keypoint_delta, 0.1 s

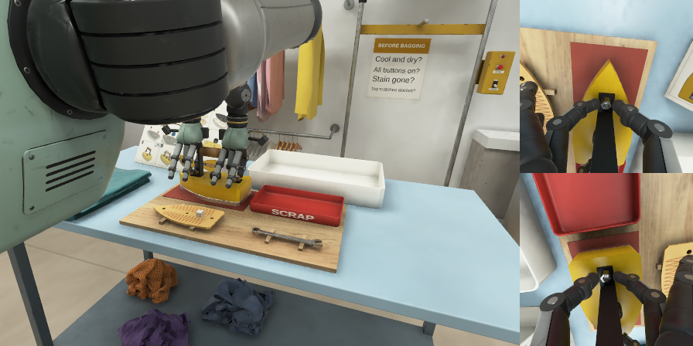R -59 323 844, 0 100 0, -39 0 -92, 18, tips 0 -19 145, 23 98 133, 0 17 147, -23 98 133. L -197 323 893, 1 100 0, 31 -1 95, 16, tips 0 18 144, 23 -92 137, 0 -16 146, -23 -92 137. Base. Camera 417, 1 35 94, 100 -3 0

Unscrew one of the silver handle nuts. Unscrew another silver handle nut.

R500500500502500490498500510t500505500i500505496m500494500r500505496 L500500500504500492495500506t500496500i500490492m500504500r500490492 B500500500
